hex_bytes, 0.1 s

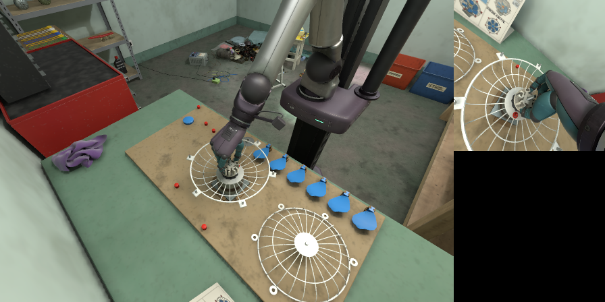R -8 500 374, -1 100 0, -71 -1 -70, 24, tips 15 19 124, 15 71 125, 7 45 63, -10 43 56, -22 42 51. Base. Camera 626, -2 76 65, 100 3 0

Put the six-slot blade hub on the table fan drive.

800800800800800800E8680078181A7FE87D818800800800800800800800800800800800800
